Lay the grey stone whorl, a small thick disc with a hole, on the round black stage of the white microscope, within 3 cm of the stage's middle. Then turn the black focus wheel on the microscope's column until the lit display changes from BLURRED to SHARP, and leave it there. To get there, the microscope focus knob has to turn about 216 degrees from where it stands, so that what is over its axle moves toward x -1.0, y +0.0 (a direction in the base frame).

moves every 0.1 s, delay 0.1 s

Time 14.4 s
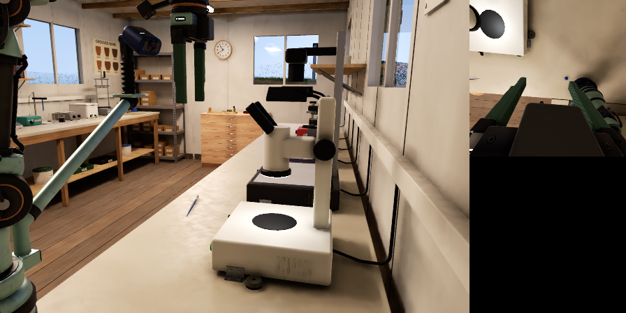C512 R482509416500600500475500403080

hold
R502506500500503500500
R505516500500508500497
R509525499500513500500
R512532499500516500495
R513536500500518500500
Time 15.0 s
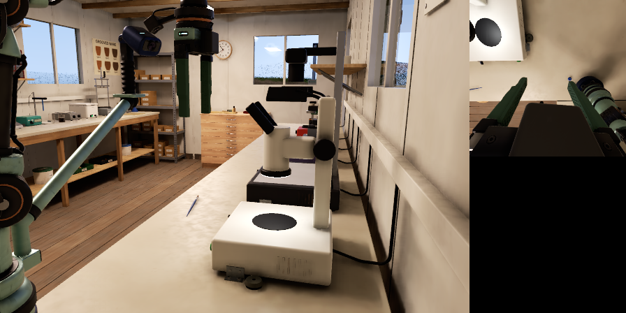C512 R485519415500600500460500408075

R514537500500518500500
R514538500500518500500
R515538500500518500496
R515539501500519500500
R515540501500519500500
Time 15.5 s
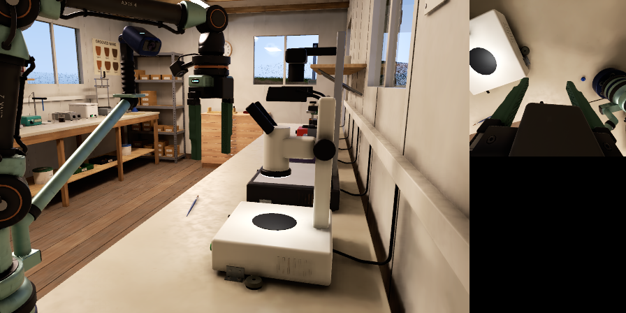C512 R493539416500600500432500427071

R515541501500519499500
R515541501500518499496
R515542502500518500500
R516543502500518500500
R516545502500518500500
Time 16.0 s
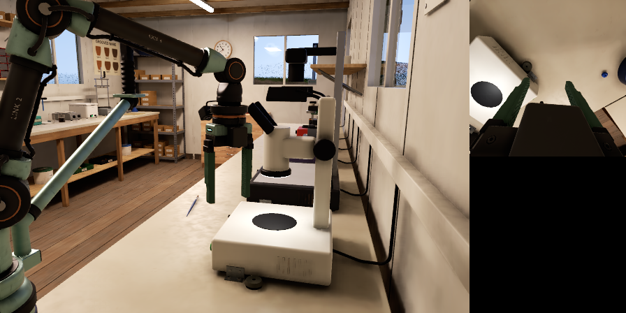C512 R501561416500600500412499453067

R516547503500519499496
R515548504500518499500
R515549504500518499500
R515549505500517499500
R514548506500516499497
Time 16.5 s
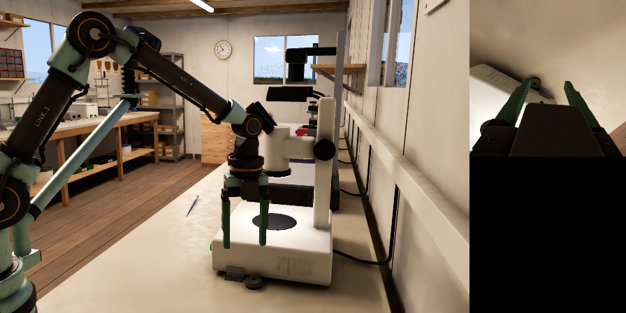C512 R509587418500600500401500485063

R511542505500514500500
R509535504500511500500
R506522503500507499500
R502510502
hold
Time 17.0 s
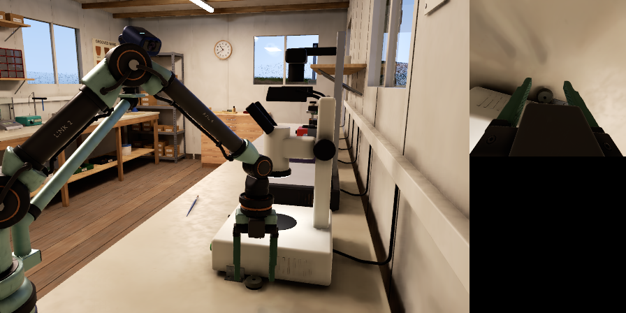C512 R513602420500600500400500502060

hold
R500500501
R500504508
R501509516
R501514521
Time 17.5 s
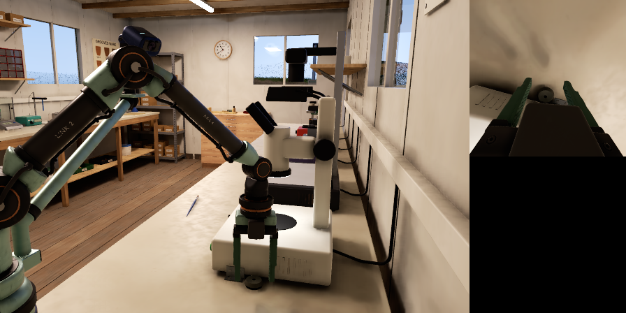C512 R513604424500600500400500501060

R500517522500500500500
R500517519
R500516515
R500513510
R500510506
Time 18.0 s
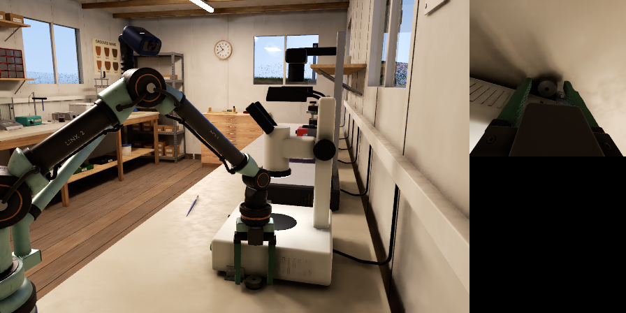C512 R513612432500600500400500501060

R501506503
R501504501
hold
R500502500500500500460
R500502500500500500460
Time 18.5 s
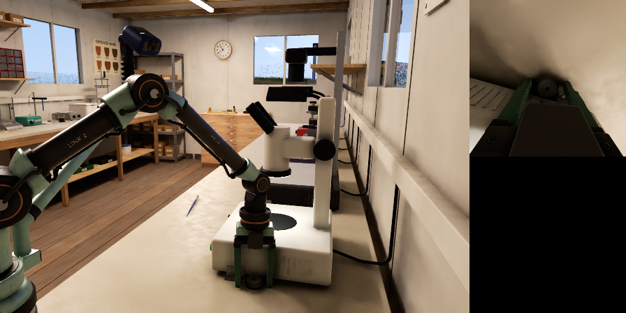C512 R513614433500600500400500502060

R500502500500500500460
R499502500500499500490
R499502500500499500490
R499502500500500500490
hold
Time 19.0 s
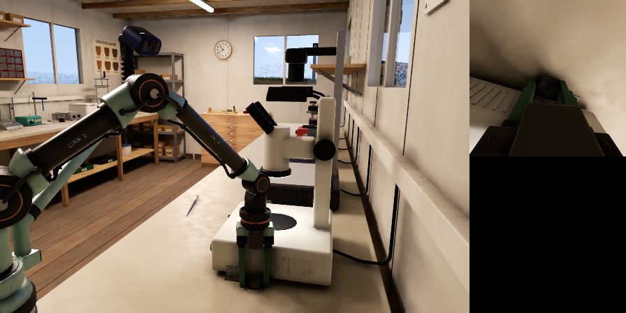C512 R513614433500600500400500501042

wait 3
R499491494500497500500
R499480489500493500500
R501471488501488498500
R500470491501484498500
R500471495501482497500
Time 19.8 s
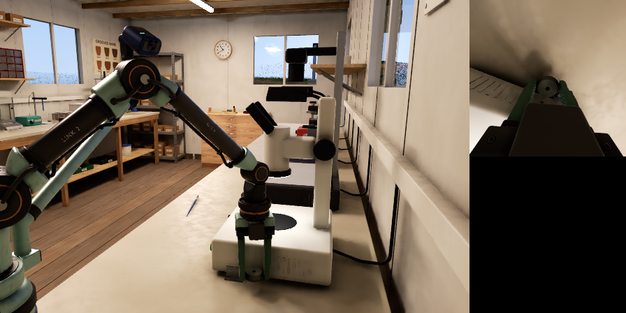C512 R513604429503600502401503486042

R500474497501481496500
R501478499501480496500
R501480501501480496500
R501482503501481495500
R500484504501481495500
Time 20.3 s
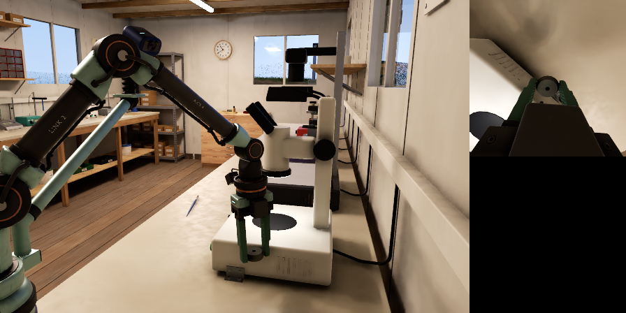C512 R513592429509599506413511453042

R500486505501481495500
R501487506501481495500
R501487507501481494500
R501489507500481494500
R501490508500481494500
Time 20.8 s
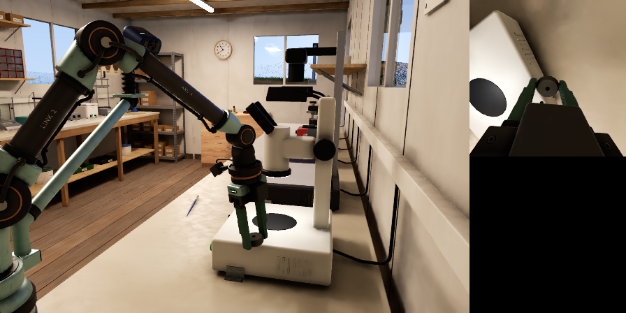C512 R514585432516598511436519426042

R502491509500482493500
R501491510500482493500
R501492510500482493500
R502493511500481492500
R502494512500481492500
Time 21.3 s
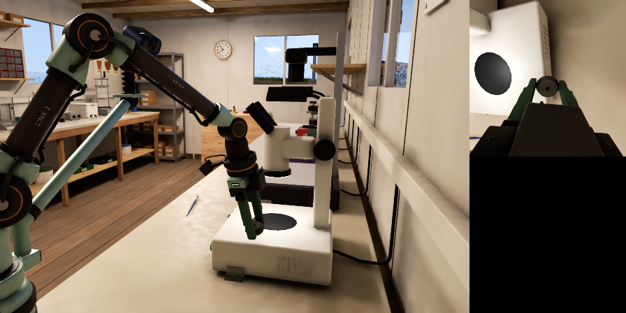C512 R515581437524595518467525409042

R502495513499482492500
R502495513499482492500
R503496514499482491500
R503497515499483491500
R503498516499483491500
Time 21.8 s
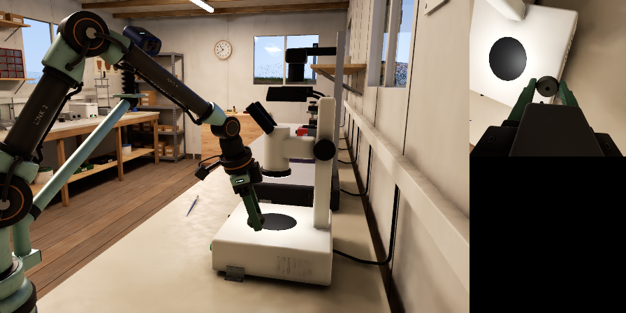C512 R516579444532591525502526403042

R503498516499483490500
R504499517499483490500
R504500518499483489500
R504500519499483489500
R505501520498483489500
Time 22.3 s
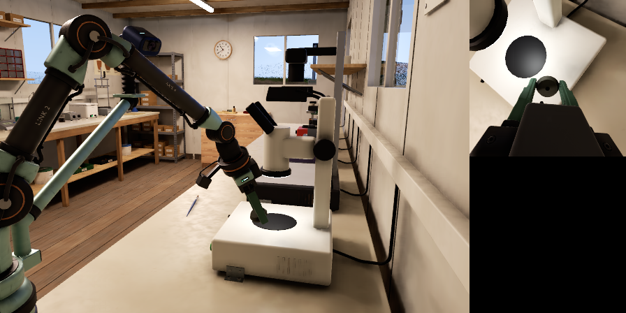C512 R518578453540585534536520409042

R506501521498484489500
R506502522499484488500
R506503523499485488500
R507503523498486488500
R507503521499488490500
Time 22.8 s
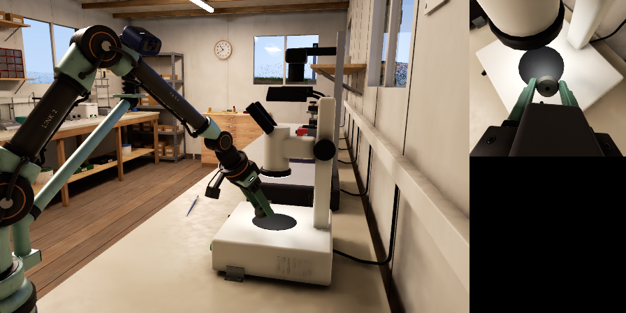C512 R521580465546577543562506422042

R506503517499491492500
R503502510499495495500
R501500504500498498500
hold
hold
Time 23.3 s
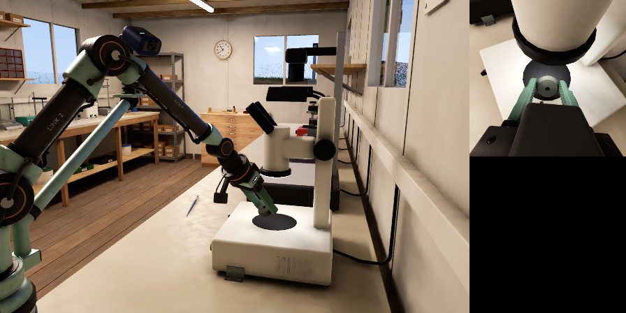C512 R523580470548574546569500428042

R505504504
R510507510
R511510511
R509511509
R506511507
R505509505
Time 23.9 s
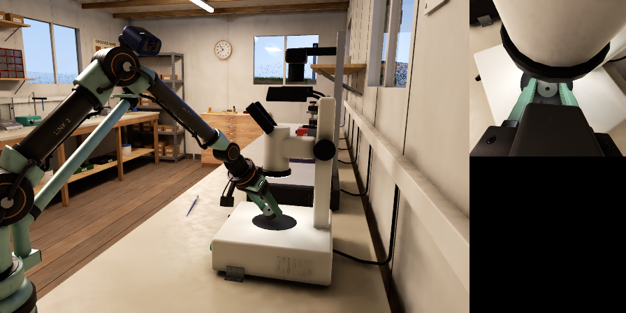C512 R527585474548574546569500428042

R504507504
R504506503
R503506502
R501508501
R500508500
